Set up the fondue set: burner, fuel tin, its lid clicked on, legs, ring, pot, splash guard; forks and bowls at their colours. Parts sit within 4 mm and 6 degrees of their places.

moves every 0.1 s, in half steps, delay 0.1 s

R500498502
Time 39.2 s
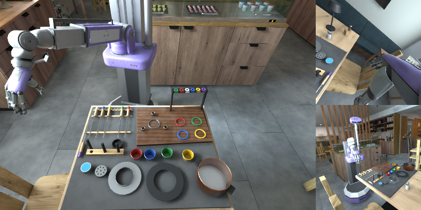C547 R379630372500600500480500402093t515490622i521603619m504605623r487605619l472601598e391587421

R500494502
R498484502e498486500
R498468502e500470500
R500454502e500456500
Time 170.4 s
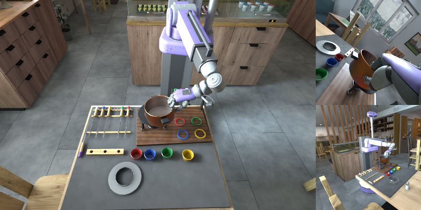C547 R521660392473596501404473507000t516544621i521560622m504557623r487561619l473582606e558615418

R466504531501508506500
R480504517
R491502507l501495501
R496496503
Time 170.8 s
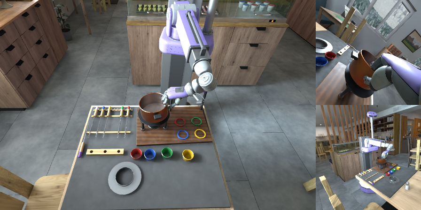C547 R517663396473596502404473511000t516544621i521560622m504557623r487561619l473581606e554617421

Rl501495501
R498492502501500506500l501495501
R500492502501500508500l501495501
Rl501495501
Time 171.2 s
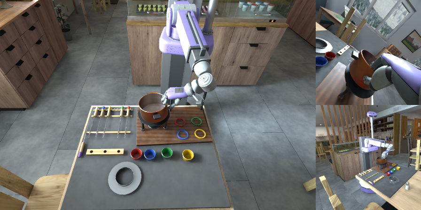C547 R516663396472596502405472511000t516544621i521560622m504557623r487560619l473578607e554618420

hold
R499494504501500506500
hold
hold
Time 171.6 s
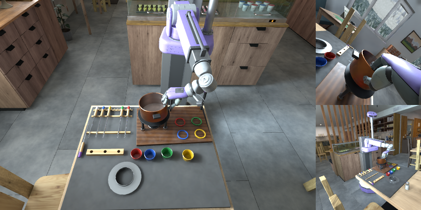C547 R516663396471596502405471511000t517544621i521560622m504557623r487560619l473577607e554618420

hold
R502494500505506509500
R502498498508514513500
R502500498511516517500
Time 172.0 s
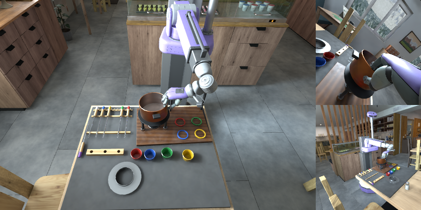C547 R517663396469595506406468514000t517544621i521560622m504557623r487560619l473577607e556620417

R502500498508516515500
R502496500506512513500
hold
R500494502503502506500
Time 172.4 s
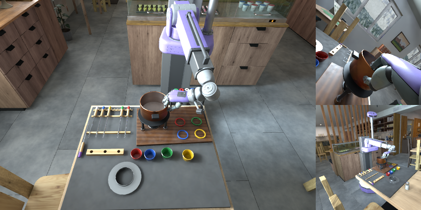C547 R517664396464592512410462520000t517544621i521560622m504556623r487559619l473577607e557623412

hold
hold
hold
R500492502503500506500
hold
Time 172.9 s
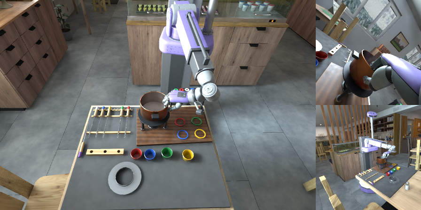C547 R517665395464592513410462521000t517544621i521560622m504556623r487559619l473577607e557623411

hold
R499494504
R499498504
R498504502
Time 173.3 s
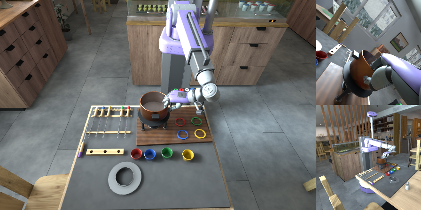C547 R517665396463592513410461520000t517544621i521560622m504556623r487559619l473577607e557624411

R498508502
R500506502
R500502502
hold
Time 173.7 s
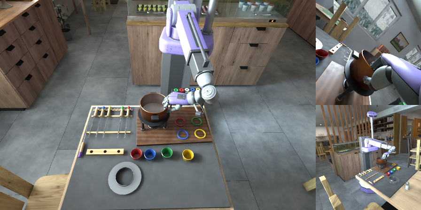C547 R517668396463592513410461520000t517544621i521560622m504556623r487559619l473577607e557626411

hold
hold
R498500502498500500500t501516492i500492498m500495498r500499500l499503500
Rt500501500i500499500m500501500r500499500l500499500
Rt500499500i500501500r500501500l501500500
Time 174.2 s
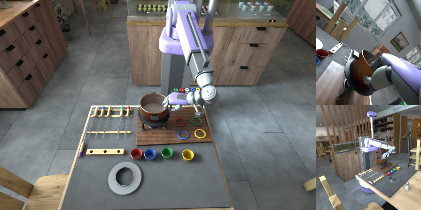C547 R516668396465593512410463521001t517543621i522561622m504557623r487560619l473578607e557626412

Rl501499500
Rt500500499m500501500r500502500
Rt500499500i500500499r500502500l500501500
Rt500495500i500504500m500505500r500505500l500504499
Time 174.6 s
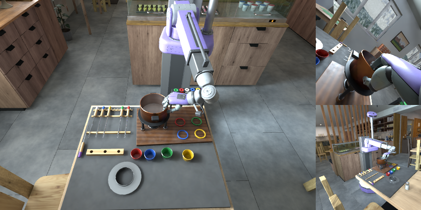C547 R517668396464592512410462521004t517541621i521563622m504559623r488561619l473579607e557626411

Rt499485501i500512501m500509500l499508498
Rt499484501i500513501m500509500r500505500l499507498
Rt499490501i500508501r500504500l499503499
Rt499497500i500501500l500499500
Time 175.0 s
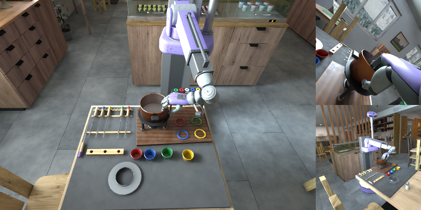C547 R517668396463592513410461521028t516528622i521574623m504567623r488567619l472586605e557626411

Rl500497501
Ri500497500l500497501
Rl500497501
Ri500497500
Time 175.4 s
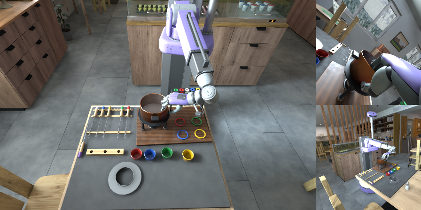C547 R517668396463592513410461521029t515527622i521573623m504569623r488569619l472583606e557626411

Rl500498501
Ri500497500l500497501
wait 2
R498492502l500498500
R498482502
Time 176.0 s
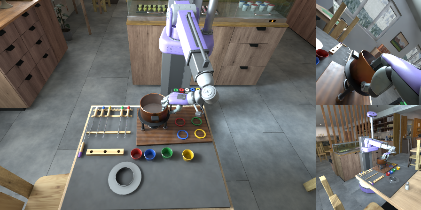C547 R516668396463592513410461521027t515527622i521569623m504569623r488569619l472580607e557626411

R498466502
R498452502l500499500
R498446502l501497501
R498444502l501496501
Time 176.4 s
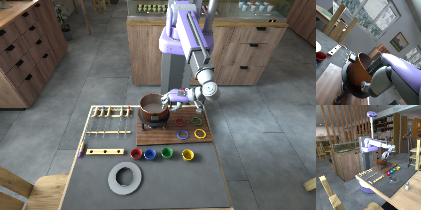C547 R517661396463592513410461521027t515527622i521569623m504569623r488569619l473578607e557619412

R498454502l500497501
R498466500
R498482500l499499500
Rl500498500
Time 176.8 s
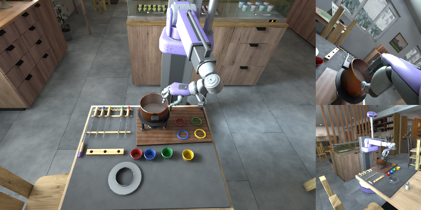C547 R517652396463592513410461521027t515527622i521569623m504569623r488569619l473574608e557613412

R498498502l500498500
Rl500498500
hold
Rt500499501i500501500
Rt500491502i500510500m500506501r500496499l500499500
Rt500479502i501523499m501518502r501485493l502488498
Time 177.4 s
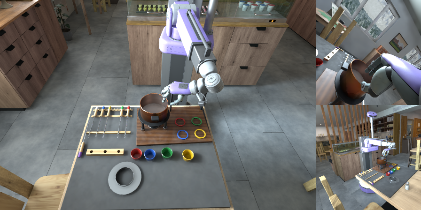C547 R517652396463592513410461521031t515524623i521572623m504570623r488568619l473571608e557613412

Rt500473501i502529497m502529501r502473479l506473488
Rt500475499i502524496m502529499r503471468l508466473
Rt500482498r503479468l506477470
Rm501509498r502490480l503489478
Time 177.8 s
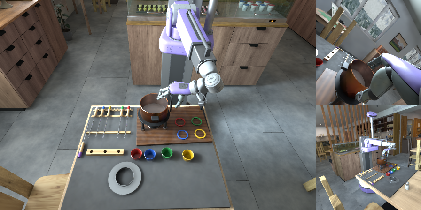C547 R517652396463592513410461521092t515495623i523602620m506602624r491535588l480536585e557613412

Rl502497490
Rr500499497l502498496
R495498497500498500500t500501500m500499500l502499495
R494494487502494498500t500509501i500496501m500495501r500499497
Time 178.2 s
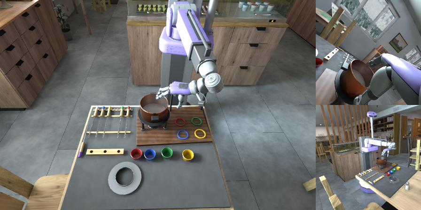C547 R516652395463592513410461520093t515490622i524603619m506605623r491532579l481533574e557613412

R484498472501490494500t500501500i500499500m500498500r500500499
R469510456501484492500t500504501i500498501m500497501l501500499
R453524440501478490500t500513502i500494502m500493501r500499497l501499497
R442536426500474488500t500499499i501500500m500501500r499500500l501500500
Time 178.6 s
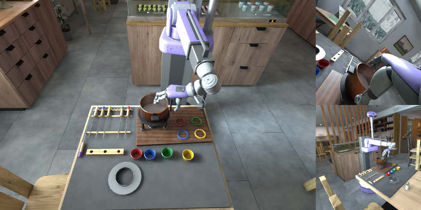C547 R511654387467594510407466510087t515498624i523600620m506600624r492531577l482532570e552613407

R433544419500470486500t500504500i500499500m500498500r500500499l501500500
R433548419500468486500t500492498i500504499m500504499r500500501l500501502
R433550419498468486500r500500501
R433552417498468486500t500494499
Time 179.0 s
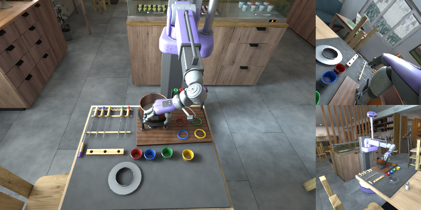C547 R498664369475597505404476490091t515496622i524601620m506601623r491531578l481532570e538618398

R431554419500468486500
R434554421500470486500l501500500
R434554421498470486500
R434556421498468486500
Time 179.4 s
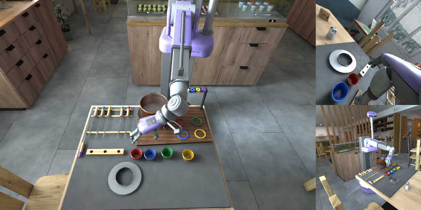C547 R485676352484599502406486469093t515493622i524602620m506602623r491531578l481532571e522625388

R434558421498468486500
R434560421500468486500
R441556428498470486500
R448552437498474488500
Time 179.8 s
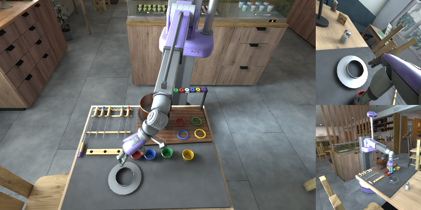C547 R473688336494600500414495449093t515493622i524602620m506602623r491531578l482532570e504634377

R460542451499480490500
R471532466499484492500
R483522478499490496500
R490514489498494498500
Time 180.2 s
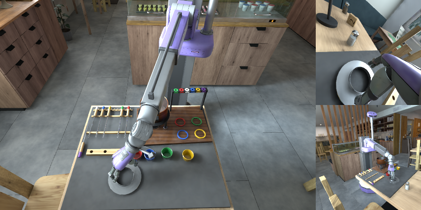C547 R467696327500600500421500439093t515493622i524602620m506602623r491531578l482532570e494639371

hold
hold
R500498502500500500500
hold
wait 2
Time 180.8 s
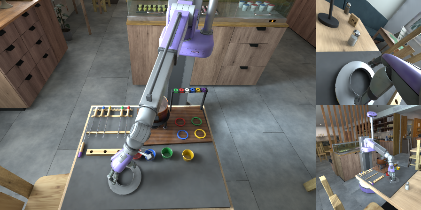C547 R467697327500600500421500438093t515493622i524602620m506602623r491531578l482532570e493640371

R500510502
R500522502
R500526500
R498520500
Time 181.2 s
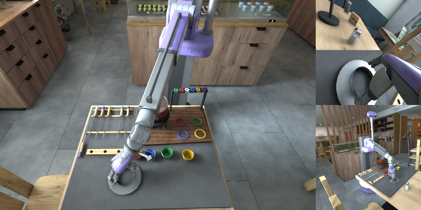C547 R467701327500600500421500438093t515493622i524602620m506602623r491531578l482532570e493644370

R498514502
R501510504
R500506502
hold
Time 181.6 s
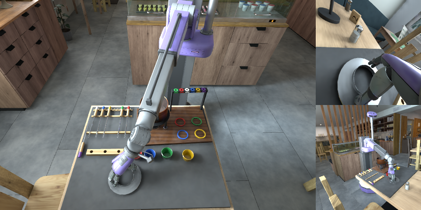C547 R467703327500600500421500438093t515492622i524602620m506602623r491531578l482532570e493646370

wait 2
R500498502500500500500t500504500i500497501m500497500
Rt500505500i500496501m500495500
Rt500505500i500496501
Rt500505500i500497501m500495500
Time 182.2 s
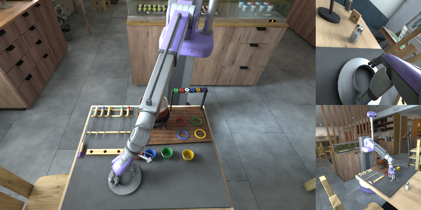C547 R467703327500600500421500438088t515495622i524598621m506599623r491531578l482532570e493646370

Rt500505500i500499500m500495500
Rt500505500i500504499m500495500
Rt500505500m500501500
Rt500505500m500501500
Rt500508501i500494502m500495501r500500498l501500499
